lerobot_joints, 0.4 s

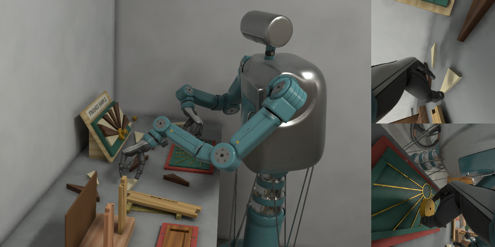R joints 11 39 -8 120 86 -96 -112, 341 -200 828, 33 35 -88, -74 67 -2, 32, tips 15 14 124, 15 77 126, 6 44 67. L joints 47 8 -45 81 -11 -82 17, 609 144 810, 13 52 -85, -97 24 0, 26, tips 15 -18 125, 15 -75 126, 6 -44 74. Torso joints 271. Base. Camera 604 1552 1529, -13 -93 -34, -99 11 7
{"right_j1.pos": 10.7, "right_j2.pos": 39.2, "right_j3.pos": -8.0, "right_j4.pos": 120.2, "right_j5.pos": 86.0, "right_j6.pos": -96.5, "right_j7.pos": -111.5, "right_grip.pos": 33, "right_thumb_x.pos": 15.4, "right_thumb_y.pos": 13.8, "right_thumb_z.pos": 124.5, "right_index_x.pos": 15.0, "right_index_y.pos": 77.0, "right_index_z.pos": 125.7, "right_middle_x.pos": 6.2, "right_middle_y.pos": 43.7, "right_middle_z.pos": 67.4, "left_j1.pos": 46.6, "left_j2.pos": 7.9, "left_j3.pos": -45.0, "left_j4.pos": 81.4, "left_j5.pos": -10.7, "left_j6.pos": -81.6, "left_j7.pos": 16.6, "left_grip.pos": 27, "left_thumb_x.pos": 15.2, "left_thumb_y.pos": -18.1, "left_thumb_z.pos": 124.5, "left_index_x.pos": 15.1, "left_index_y.pos": -74.9, "left_index_z.pos": 125.7, "left_middle_x.pos": 6.2, "left_middle_y.pos": -43.5, "left_middle_z.pos": 74.2, "t1.pos": 270.9, "forward.pos": 0.0, "left.pos": 0.0, "turn_left.pos": 0.0}

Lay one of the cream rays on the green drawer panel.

{"right_j1.pos": 2.7, "right_j2.pos": 38.0, "right_j3.pos": -9.6, "right_j4.pos": 131.9, "right_j5.pos": 81.8, "right_j6.pos": -92.4, "right_j7.pos": -105.3, "right_grip.pos": 18, "right_thumb_x.pos": 16.0, "right_thumb_y.pos": 25.1, "right_thumb_z.pos": 123.5, "right_index_x.pos": 16.1, "right_index_y.pos": 65.4, "right_index_z.pos": 124.3, "right_middle_x.pos": 6.2, "right_middle_y.pos": 44.8, "right_middle_z.pos": 62.7, "left_j1.pos": 46.6, "left_j2.pos": 7.9, "left_j3.pos": -45.0, "left_j4.pos": 81.4, "left_j5.pos": -10.7, "left_j6.pos": -81.6, "left_j7.pos": 16.6, "left_grip.pos": 27, "left_thumb_x.pos": 15.4, "left_thumb_y.pos": -18.0, "left_thumb_z.pos": 124.5, "left_index_x.pos": 15.0, "left_index_y.pos": -75.0, "left_index_z.pos": 125.7, "left_middle_x.pos": 6.0, "left_middle_y.pos": -43.5, "left_middle_z.pos": 74.9, "t1.pos": 270.9, "forward.pos": -0.2, "left.pos": 0.0, "turn_left.pos": 0.0}
